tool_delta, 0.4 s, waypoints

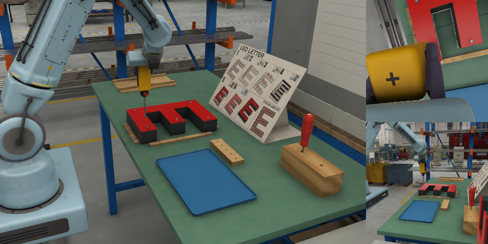R -114 365 1199, -19 80 57, 95 0 31, 41. Base. Camera 622, 0 42 91, 100 -1 0

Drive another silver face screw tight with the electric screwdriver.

R472503492506499493491
